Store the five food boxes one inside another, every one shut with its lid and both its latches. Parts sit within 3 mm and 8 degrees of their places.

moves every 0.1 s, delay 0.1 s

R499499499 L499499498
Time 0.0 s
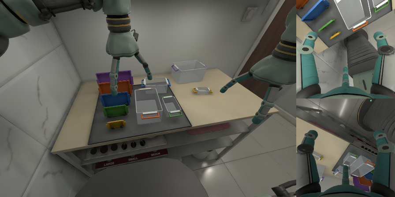C542 R584562317500600500401500484142t500418647i571541647m429541647e624500259 L480551336500600500599500517142t500582647i571459647m429459647e421507300

R499496499 L499497499
R499491499e499493502 L499492499e502494501
R499483498e499484502 L499484499e502486501
R499474498e499476502 L499475498e501477501
R499467498e498470501 L499467498e502470500
R499466498e498469502 L499465498e502469500
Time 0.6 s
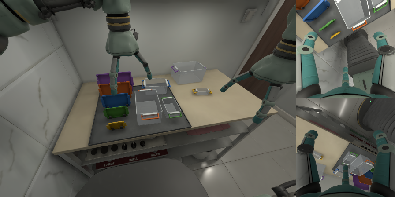C542 R584562317500600500401500484142t500418647i571541647m429541647e624500259 L480551336500600500599500517142t500582647i571459647m429459647e421506300

R499466499e498468502 L499465498e503469500
R499468499e499470502 L499468498e502471501
R499469499e499471503 L499470499e502471501
R499471498e500471503 L499471499e501472501
R499470498e500471503 L499471499e501472501
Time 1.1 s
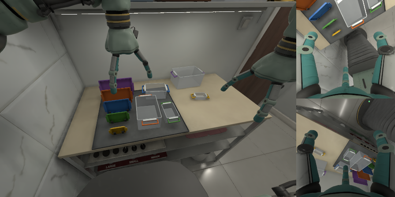C542 R584560317500600500401500484142t500418647i571541647m429541647e623499259 L480549335500600500599500516142t500582647i571459647m429459647e422506299

R499470498e500470502 L499470498e501472501
R499469498e499470502 L499469498e501471501
R499469498e499470503 L499470498e501472501
R499473499e500472504 L499473498e500474502
R499480499e502478505 L499480498e500480503
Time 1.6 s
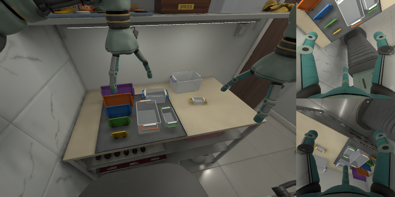C542 R584560317500600500401500484142t500418647i571541647m429541647e623499258 L480549335500600500599500517142t500582647i571459647m429459647e422505299

Re502487504
hold
hold
hold
R499497498
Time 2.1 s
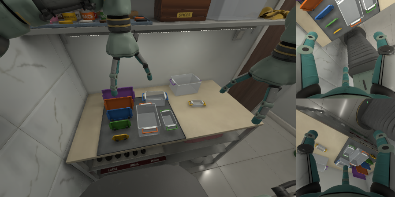C542 R584563317500600500401500484142t500418647i571541647m429541647e624501259 L480551335500600500599500516142t500582647i571459647m429459647e421507300

hold
hold
B495495500
B486486500
R502498497 B476475501
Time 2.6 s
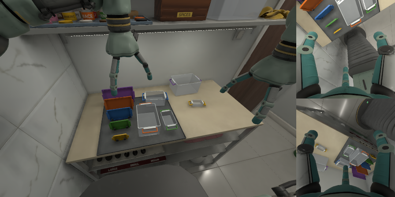C542 R584562317500600500401500484142t500418647i571541647m429541647e625500258 L480551335500600500599500517142t500582647i571459647m429459647e422507299

B471470501
B474473500
B483483499
hold
hold
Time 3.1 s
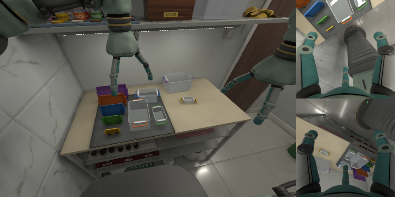C542 R584562317499600501401499484142t500418647i571541647m429541647e621501261 L480550335499600501599501516142t500582647i571459647m429459647e418507302

hold
hold
hold
hold
hold
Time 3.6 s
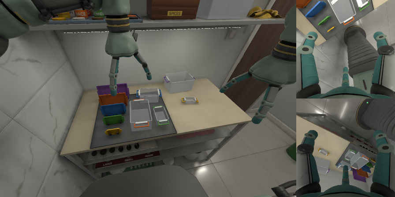C543 R585562317501600499401500484142t500418647i571541647m429541647e627500257 L481552335501600499599499517142t500582647i571459647m429459647e424507298

hold
hold
hold
L495500501
hold
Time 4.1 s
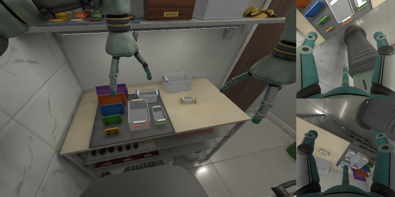C542 R584562318500600500401500484142t500418647i571541647m429541647e623500260 L480551336500600500599500517142t500582647i571459647m429459647e420507300

hold
L502498496
R500499498 L500501498499501499500
L498508499498504497500
L498517499496508493500
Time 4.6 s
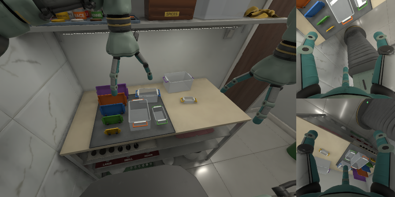C542 R584562317499600500401499484142t500418647i571541647m429541647e624500259 L480551335500600500599500516142t500582647i571459647m429459647e421507300

L501527496493514489500e487525510
L505536493491518484500e481534511
L509543489490522480500e478542512
L511549484489524475500e473553512
L514551479489525469500e469562510
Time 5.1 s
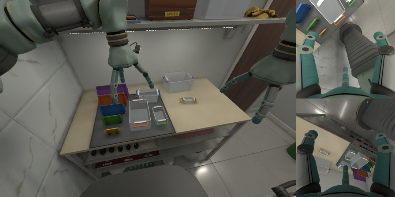C542 R584562317500600500401500484142t500418647i571541647m429541647e624500259 L482560334511599491599489502142t500582647i571459647m429459647e415517303

L515552475489524464500e466569506
L516549471490521460500e465575501
L516545468491517458500e464577494
L516539466492512456500e467578489
L515532467494507456500e468577482
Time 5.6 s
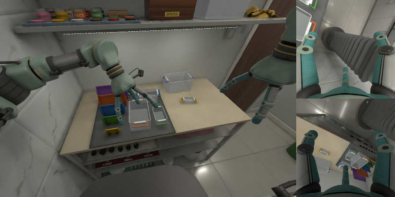C542 R584562317500600500401500484142t500418647i571541647m429541647e624500259 L490582324550580466577442475142t500582647i571459647m429459647e402543305

L513525469495502458500e469573476
L509520473496497461500e472568472
L506516478496493465500e474559469
L503514483496490470500e478554468
L500510487497489475500e482544470
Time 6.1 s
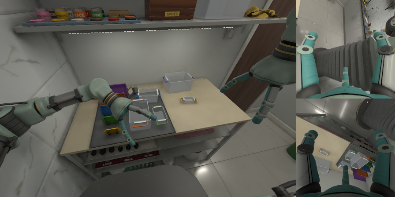C542 R584562317500600500401500484142t500418647i571541647m429541647e624500259 L496591313580544459537410476142t500582647i571459647m429459647e390570296

L498509490497489480500e485537472
L498507492498490485500e488529476
L498499498500500500500
hold
L500499498
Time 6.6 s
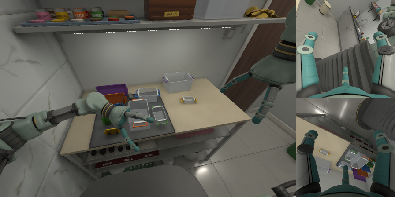C542 R584562317500600500401500484142t500418647i571541647m429541647e624500259 L497593311590525464519404481142t500582647i571459647m429459647e386579291

hold
hold
B500498500
B499490501
B497477502
B495464503
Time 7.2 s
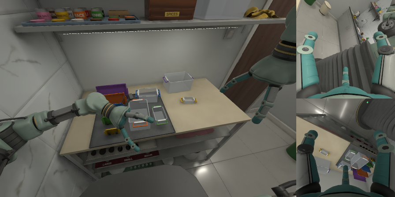C542 R584562318500600500401500484142t500418647i571541647m429541647e625500259 L497593310590525464519404481142t500582647i571459647m429459647e387579291

B494454504
B493447505
B492444505
B492445505
L495499499500500499500 B494451504
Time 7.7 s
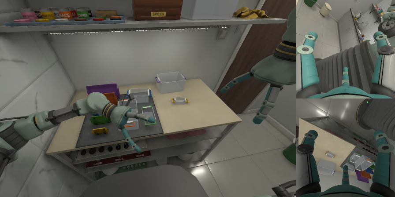C542 R584562317499600500401499484142t500418647i571541647m429541647e624501259 L497593310590525464519404481142t500582647i571459647m429459647e386579291

B495461504
B497473502
L495499499 B498487501
hold
hold
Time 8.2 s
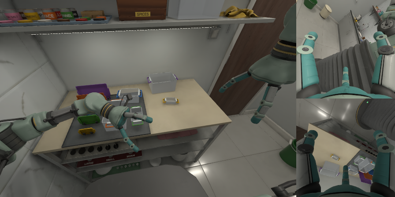C542 R583562317499600500401499484142t500418647i571541647m429541647e621500259 L495593310590525464519404481142t500582647i571459647m429459647e383579290

hold
hold
hold
hold
hold
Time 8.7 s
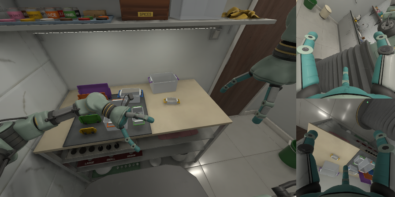C542 R584562317500600500401500484142t500418647i571541647m429541647e625500259 L497593310590524464519404481142t500582647i571459647m429459647e387579291

hold
hold
hold
hold
hold
